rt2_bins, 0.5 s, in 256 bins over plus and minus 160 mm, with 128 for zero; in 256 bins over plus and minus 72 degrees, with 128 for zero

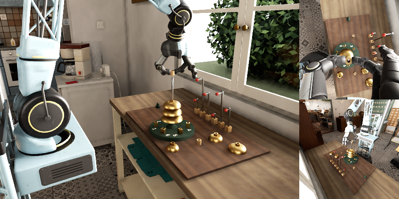R 611 135 294, 18 39 -91, 95 -30 6, 12, tips 0 -20 157, 30 95 176, 0 15 159, -30 95 176. Base. Camera 41 -703 529, 45 83 -33, 88 -48 -2

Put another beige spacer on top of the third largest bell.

0 126 125 120 128 128 128 255 128 128 128 128 128 128 128 128 128 128 128 128 128 128 128
